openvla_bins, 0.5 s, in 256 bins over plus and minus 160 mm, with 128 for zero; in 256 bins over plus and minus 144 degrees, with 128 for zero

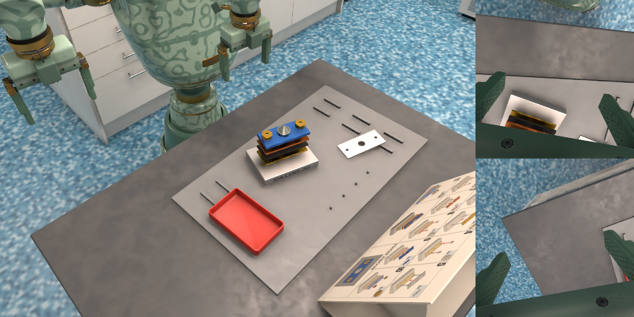R -336 -103 773, 2 67 74, 82 -44 37, 110. L 20 -227 1009, 3 67 75, 82 -44 37, 110. Base. Camera 1668, -2 -67 -74

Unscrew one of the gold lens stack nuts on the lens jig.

128 128 128 128 128 128 255 128 128 128 128 128 128 255 139 100 126
